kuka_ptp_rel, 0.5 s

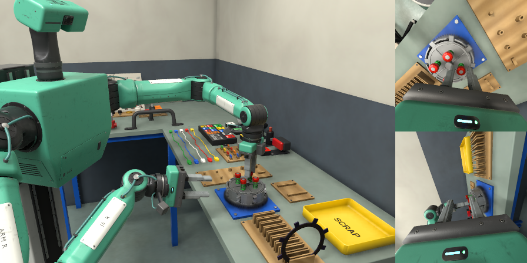R joints 34 31 -62 131 -14 -57 146, 535 5 147, 85 50 -16, -14 -8 -99, 40. L joints 90 40 -94 91 90 -85 -148, 643 224 103, 0 0 -100, 31 95 -1, 31. Torso joints 634. Base. Camera 714 -750 585, -25 91 -33, 97 26 0

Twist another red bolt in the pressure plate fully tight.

R: PTP_REL {A1 0.15, A2 -0.02, A3 0.04, A4 0.06, A5 0.20, A6 -0.14, A7 -0.06}
L: PTP_REL {A1 3.23, A2 -4.09, A3 0.75, A4 -3.76, A5 2.78, A6 -2.70, A7 20.86}
SET_torso({t1 -1.2})
